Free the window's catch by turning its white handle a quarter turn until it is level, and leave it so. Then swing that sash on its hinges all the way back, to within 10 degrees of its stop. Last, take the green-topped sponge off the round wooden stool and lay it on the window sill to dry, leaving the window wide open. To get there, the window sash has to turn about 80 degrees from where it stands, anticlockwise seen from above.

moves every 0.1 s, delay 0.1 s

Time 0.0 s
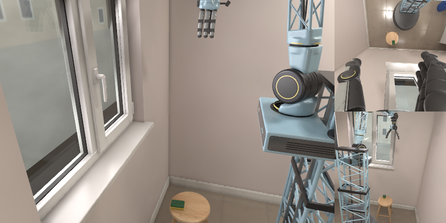C524 R555535586500600500474500404152t500408676i530590678m500590678r470590678e619450491

hold
R494504497501500501500t500503500i500497500m500497500r500497500
R484511493501499502500t500507500i500493500m500493500r500493500
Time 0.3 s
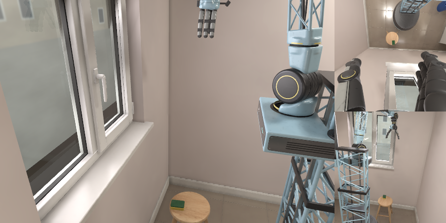C524 R555535586500600500474500404152t500408676i530590678m500590678r470590678e619450491

R470519486502499504500t500510500i500490500m500490500r500490500
R458526480503498506500t500510499i500490499m500490499r500490499
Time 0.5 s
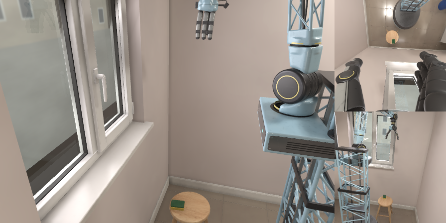C524 R551538584498600501474501403149t500413677i530585679m500585679r470585679e619450490

R452530475504498507500t500509499i500490499m500490499r500490499
R452531471504498508500t500508500i500490500m500490500r500490500
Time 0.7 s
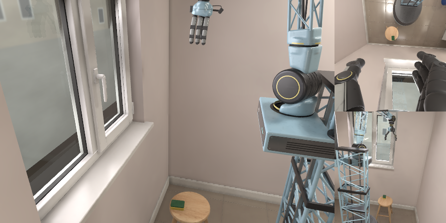C524 R542544580494600504475502403135t500419676i530578678m500578678r470578678e618450490

R452530469504498509500t500507500i500490500m500490500r500490500
R453529468504498510500t500507500i500489500m500489500r500489500
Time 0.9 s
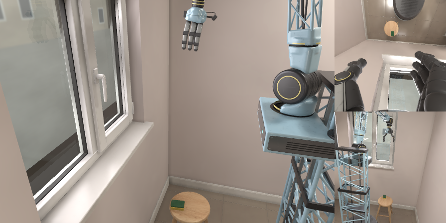C524 R532550574489599506476503403125t500423676i530572678m500572678r470572678e617450490

R453528466504498510500t500507500i500489500m500489500r500489500
R454528464504498511500t500507499i500488500m500488500r500488500
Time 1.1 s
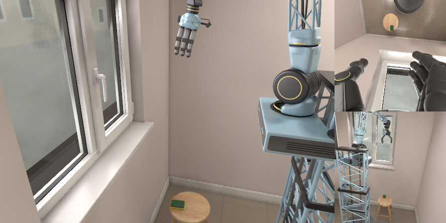C524 R522556567482598509477505403114t500427676i530565678m500565678r470565678e616450489

R454527463503498512500t500508499i500488500m500488500r500488500
R455527463503498512500t500509500i500488500m500488500r500488500
